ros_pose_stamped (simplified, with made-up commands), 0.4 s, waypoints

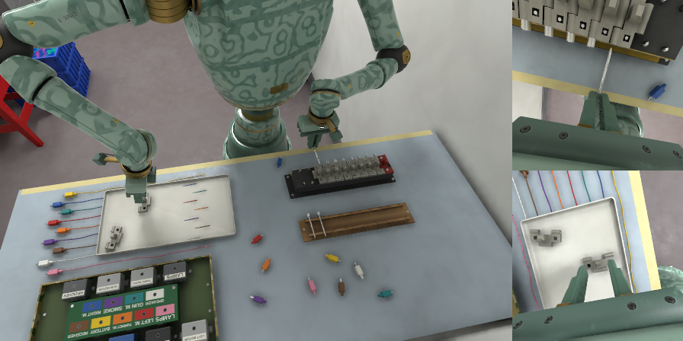R 219 -476 66, -7 -28 -96, -96 28 -1, 34. L 273 67 50, 0 1 -100, -26 -97 -1, 8. Base. Camera 699 -335 769, -48 23 -84, 43 90 0
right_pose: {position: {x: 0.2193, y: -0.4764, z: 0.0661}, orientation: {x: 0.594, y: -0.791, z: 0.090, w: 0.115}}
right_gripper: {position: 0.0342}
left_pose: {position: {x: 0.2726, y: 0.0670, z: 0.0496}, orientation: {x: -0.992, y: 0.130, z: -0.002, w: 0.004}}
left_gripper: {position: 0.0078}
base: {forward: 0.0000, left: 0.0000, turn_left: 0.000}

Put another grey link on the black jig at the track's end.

right_pose: {position: {x: 0.2195, y: -0.4767, z: 0.0584}, orientation: {x: 0.594, y: -0.791, z: 0.092, w: 0.115}}
left_pose: {position: {x: 0.2727, y: 0.0671, z: 0.0495}, orientation: {x: -0.992, y: 0.130, z: -0.002, w: 0.003}}
left_gripper: {position: 0.0000}
base: {forward: 0.0001, left: 0.0000, turn_left: 0.000}
